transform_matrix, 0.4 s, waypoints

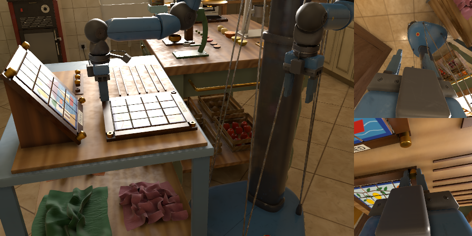R 505 -323 926, 0 0 -100, -52 -85 0, 20. L 192 222 995, -1 0 -100, 0 -100 0, 56. Base. Camera 1085 626 1399, -62 -63 -46, -71 70 -1
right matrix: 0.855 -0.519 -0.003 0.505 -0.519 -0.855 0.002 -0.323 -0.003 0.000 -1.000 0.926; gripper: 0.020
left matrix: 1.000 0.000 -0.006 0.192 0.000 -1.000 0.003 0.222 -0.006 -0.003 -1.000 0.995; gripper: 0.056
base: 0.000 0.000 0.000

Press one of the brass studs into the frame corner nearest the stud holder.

right matrix: 0.854 -0.520 -0.001 0.504 -0.520 -0.854 0.001 -0.323 -0.001 0.000 -1.000 0.929; gripper: 0.034
left matrix: 1.000 0.000 -0.005 0.190 0.000 -1.000 0.003 0.223 -0.005 -0.003 -1.000 0.995
